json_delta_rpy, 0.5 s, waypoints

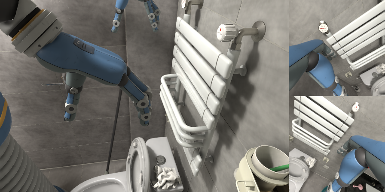R 662 -272 1375, 0 0 -100, 100 0 0, 154, tips 26 -17 196, 37 167 199, 7 168 200, -22 168 194. L 794 212 1441, 0 0 -100, -100 0 0, 154, tips 26 17 196, 37 -167 198, 7 -168 200, -22 -169 194. Camera 701 -658 1700, 13 79 -59, 99 -15 1

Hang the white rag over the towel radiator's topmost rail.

{"right": {"position": {"x": -0.1, "y": -0.2, "z": -18.0}}, "left": {"position": {"x": -0.2, "y": -0.3, "z": 1.6}}}
